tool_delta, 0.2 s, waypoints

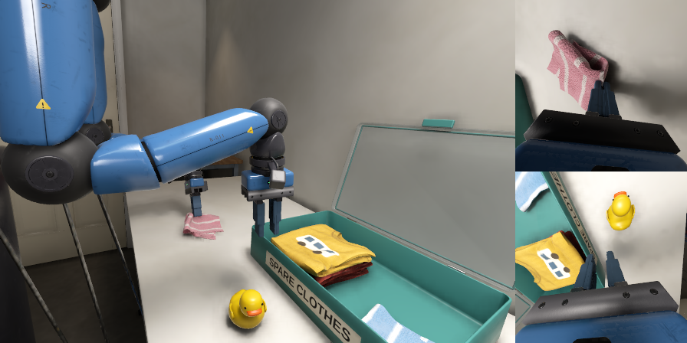R 33 226 467, 6 100 3, -94 7 -33, 22. L -199 357 826, 19 93 -32, -47 37 80, 3. Base. Camera 1169, 1 22 97, 100 -6 0

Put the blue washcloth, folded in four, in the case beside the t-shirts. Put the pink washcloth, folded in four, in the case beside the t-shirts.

R499501501500500499500 L499504502501500500503 B500500500
